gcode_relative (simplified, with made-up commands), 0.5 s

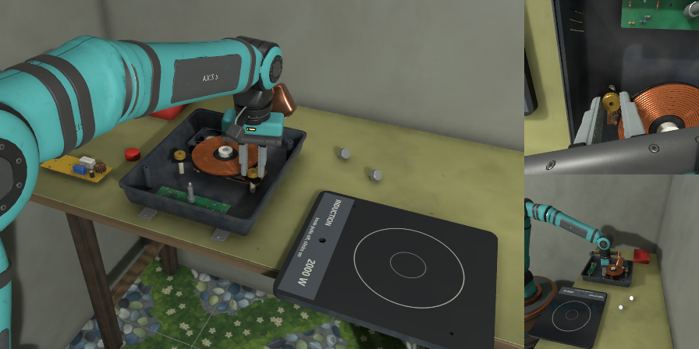R 735 213 56, 0 0 -100, -61 79 0, 23. Base. Camera 175 -365 639, 57 56 -59, 71 -70 1

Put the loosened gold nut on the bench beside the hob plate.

G91 G1 X-0.2 Y-0.2 Z0.3 A0.1 B0.0 C58.4 S0.0
